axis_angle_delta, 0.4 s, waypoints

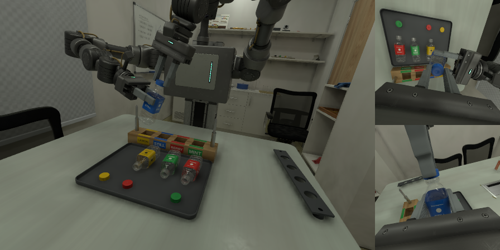R 542 -13 254, 13 93 -34, 99 -12 5, 45. L 542 4 318, 0 -34 -94, -14 -93 34, 30. Base. Camera 1042 237 370, -91 -25 -33, -30 95 9

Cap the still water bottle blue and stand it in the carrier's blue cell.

right position: 0.0 0.0 0.0; rotation: 0.00 0.39 0.92 7.4; gripper: 4.3
left position: 0.0 -0.1 0.0; rotation: 0.00 -0.34 -0.94 51.5; gripper: 0.0
base: 0.0 0.0 0.0
